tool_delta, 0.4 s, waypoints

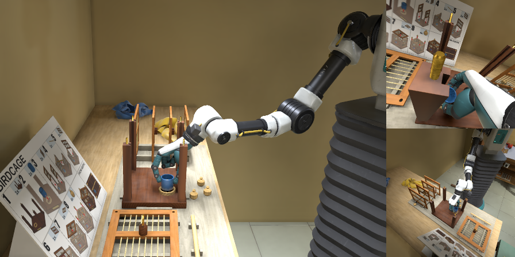R -52 541 1010, -5 96 -28, -98 0 19, 34, tips 15 22 124, 24 71 125, 6 71 125, -10 41 60, -21 40 54. Base. Camera 621, 2 34 94, 100 -5 0

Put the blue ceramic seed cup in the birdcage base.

R499500505501498500484t501509498i499494499m500496499r500501497l500501498 B500500500
